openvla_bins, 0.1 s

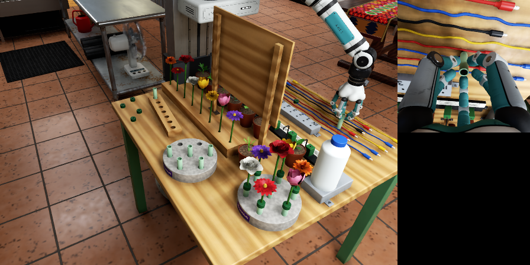R 609 -76 1254, -1 79 61, -28 58 -76, 30, tips 0 -23 147, 22 -7 146, 14 19 147, -14 19 146, -22 -7 146. Base. Camera 1578, 1 -79 -61

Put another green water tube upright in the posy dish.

128 129 129 128 128 128 49 128 128 128 128 128 128 128 128 128 128 128 128 128 128 128 128 128 128
